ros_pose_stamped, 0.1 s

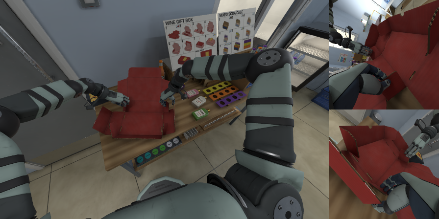R 526 -165 878, -3 -24 -97, 28 93 -24, 34, tips 13 16 104, 18 62 105, 3 63 105, -10 63 102. L 599 100 878, 27 -8 -96, 28 96 0, 2, tips 17 -43 101, 17 -51 104, 4 -63 105, -10 -63 102. Base. Camera 128 -21 1368, 59 -17 -79, -28 -96 0
right_pose: {position: {x: 0.5257, y: -0.1646, z: 0.8780}, orientation: {x: 0.144, y: 0.982, z: -0.120, w: 0.001}}
right_gripper: {position: 0.0338}
right_thumb: {thumb_x: 0.0129, thumb_y: 0.0162, thumb_z: 0.1042}
right_index: {index_x: 0.0177, index_y: 0.0622, index_z: 0.1053}
right_middle: {middle_x: 0.0033, middle_y: 0.0630, middle_z: 0.1049}
right_ring: {ring_x: -0.0102, ring_y: 0.0631, ring_z: 0.1022}
left_pose: {position: {x: 0.5987, y: 0.1001, z: 0.8781}, orientation: {x: 0.139, y: 0.980, z: -0.019, w: 0.140}}
left_gripper: {position: 0.0018}
left_thumb: {thumb_x: 0.0171, thumb_y: -0.0425, thumb_z: 0.1011}
left_index: {index_x: 0.0171, index_y: -0.0513, index_z: 0.1043}
left_middle: {middle_x: 0.0036, middle_y: -0.0626, middle_z: 0.1054}
left_ring: {ring_x: -0.0101, ring_y: -0.0626, ring_z: 0.1019}
base: {forward: 0.0000, left: 0.0000, turn_left: 0.000}

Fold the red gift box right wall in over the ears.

right_gripper: {position: 0.0269}
right_thumb: {thumb_x: 0.0179, thumb_y: 0.0247, thumb_z: 0.1047}
right_index: {index_x: 0.0182, index_y: 0.0552, index_z: 0.1058}
right_ring: {ring_x: -0.0103, ring_y: 0.0629, ring_z: 0.1022}
left_pose: {position: {x: 0.5987, y: 0.1001, z: 0.8781}, orientation: {x: 0.140, y: 0.980, z: -0.019, w: 0.140}}
left_gripper: {position: 0.0000}
left_thumb: {thumb_x: 0.0196, thumb_y: -0.0695, thumb_z: 0.0809}
left_index: {index_x: 0.0167, index_y: -0.0293, index_z: 0.0935}
left_middle: {middle_x: 0.0036, middle_y: -0.0625, middle_z: 0.1055}
left_ring: {ring_x: -0.0101, ring_y: -0.0628, ring_z: 0.1020}
base: {forward: -0.0001, left: 0.0000, turn_left: 0.000}
